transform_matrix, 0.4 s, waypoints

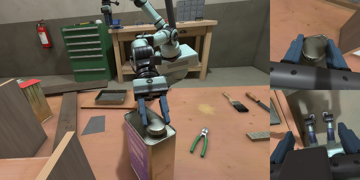R 364 3 486, 0 0 -100, 0 -100 0, 94. L 35 940 272, -15 81 -57, 98 17 -1, 47. Camera 41 1247 520, 12 -89 -45, -99 -9 -8
right matrix: 1.000 0.000 0.000 0.364 0.000 -1.000 0.000 0.003 0.000 0.000 -1.000 0.486; gripper: 0.094
left matrix: -0.093 0.985 -0.147 0.035 0.561 0.174 0.810 0.940 0.823 -0.007 -0.568 0.272; gripper: 0.047

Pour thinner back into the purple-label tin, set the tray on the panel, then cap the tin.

left matrix: 0.118 0.980 0.163 0.033 0.561 -0.201 0.803 0.940 0.819 -0.003 -0.573 0.269; gripper: 0.038
